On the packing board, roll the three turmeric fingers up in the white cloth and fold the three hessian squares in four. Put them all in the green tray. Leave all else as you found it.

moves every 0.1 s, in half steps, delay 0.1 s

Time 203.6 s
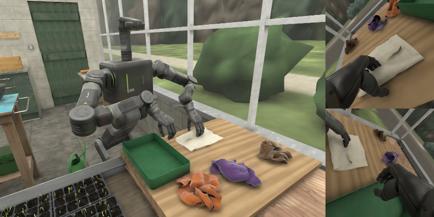C521 R503623473500600500596500471022t515528624i521566625m504566625r488565622l472568609e420578426 L545649525500600500448500585069t515495625i521411626m504411626r487411622l473415610e552593623

Lt500500499i500499500m500500499r500503500l499498499
Lt500496500i500502500m500501499r500505500l499500499
Lt500499500i500501500m500501500r500501500l499497499
Lt500497500i499500500m500501500r500502500l499498498
Lt500493500i500502500m500502500r500502500l499498498
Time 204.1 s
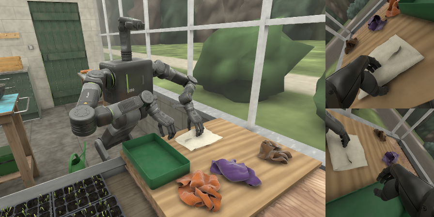C521 R503623473500600500596500471022t515528624i521566625m504566625r488565622l472568609e420578426 L545649525500600500448500585062t515491624i521414626m504414625r487417622l473418611e552593623

Lt500496500i500503500m500504500r500504500l499496498
Lt500493500i500509500m500509500r500509500l500501499
Lt500489500i500511500m500512500r500511500l500508500
Li500512500m500512500r500505500l500512500
Lt500498500i500501500m500501500r500499500l500504500
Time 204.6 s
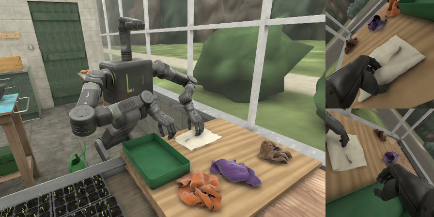C521 R503623473500600500596500471022t515528624i521566625m504566625r488565622l472568609e420578426 L545649525500600500448500585051t515487625i521421626m503421626r487427622l472421609e552593623

Lt500491499i500503499m501501499r500499500l500501500
Lt500486498i500505499m501503499
L500500500r500501500
Lm500504499
hold
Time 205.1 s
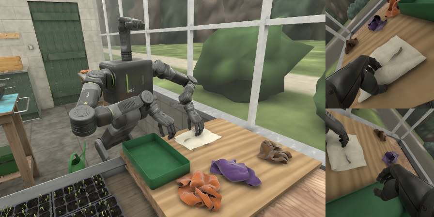C521 R503623473500600500596500471022t515528624i521566625m504566625r488565622l472568609e420578426 L545649525500600500448500585051t515486625i521419626m504420626r487426622l472424609e552593623

hold
hold
hold
hold
hold
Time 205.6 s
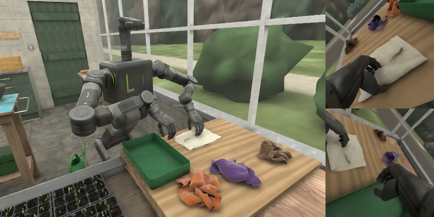C521 R503623473500600500596500471022t515528624i521566625m504566625r488565622l472568609e420578426 L545649525500600500448500585051t515486625i522419626m504421625r487427622l472424609e552593623

hold
hold
hold
hold
hold
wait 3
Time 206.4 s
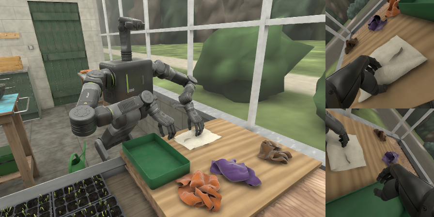C521 R503623473500600500596500471022t515528624i521566625m504566625r488565622l472568609e420578426 L545649525500600500448500585051t515486625i522419626m504421625r487427622l472424609e552593623

hold
hold
hold
hold
hold
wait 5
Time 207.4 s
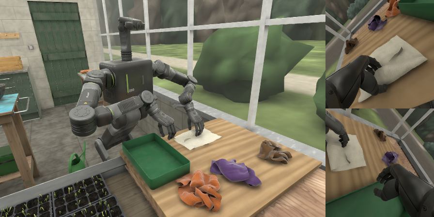C521 R503623473500600500596500471022t515528624i521566625m504566625r488565622l472568609e420578426 L545649525500600500448500585050t515485625i522419626m504421625r487427622l472424609e552593623

hold
hold
hold
hold
hold
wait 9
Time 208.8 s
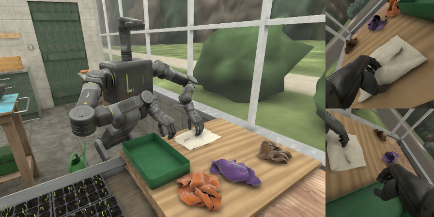C521 R503623473500600500596500471022t515528624i521566625m504566625r488565622l472568609e420578426 L545649525500600500448500585050t515485624i522419626m504421625r487427622l472424609e552593623

hold
hold
hold
hold
hold
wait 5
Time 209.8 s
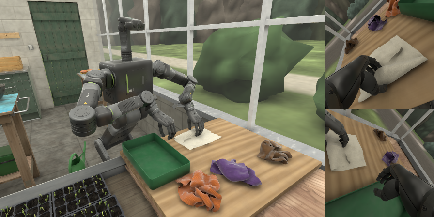C521 R503623473500600500596500471022t515528624i521566625m504566625r488565622l472568609e420578426 L545649525500600500448500585050t515485624i522419626m504421625r487427622l472424609e552593623

hold
hold
hold
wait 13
R498498500500502498500 L500498498502500502500
R499498504 L500496498507500503500
